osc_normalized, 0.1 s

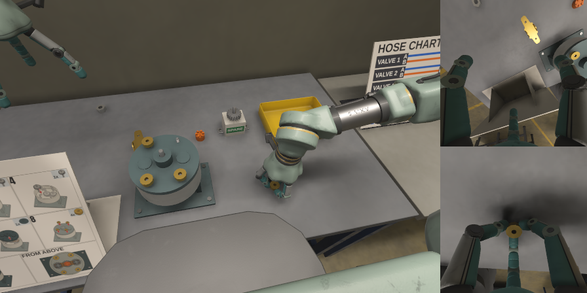R 356 -222 15, 0 0 -100, -41 -91 0, 20, tips 0 -18 146, 16 9 146, -15 9 145. L 554 286 308, 0 0 -100, 0 -100 0, 142, tips 0 82 147, 71 -41 147, -71 -41 147. Camera 100 -14 574, 60 -11 -79, -18 -98 0

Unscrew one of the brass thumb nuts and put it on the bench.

[0.001, 0.001, -0.002, 0.000, 0.000, 0.000, 0.92, 0.000, 0.000, 0.000, 0.000, 0.000, 0.000, 0.000, 0.000, 0.000, 0.000, 0.000, 0.000, 0.000, 0.000, 0.000, -1.00, 0.000, 0.000, 0.000, 0.000, 0.000, 0.000, 0.000, 0.000, 0.000]
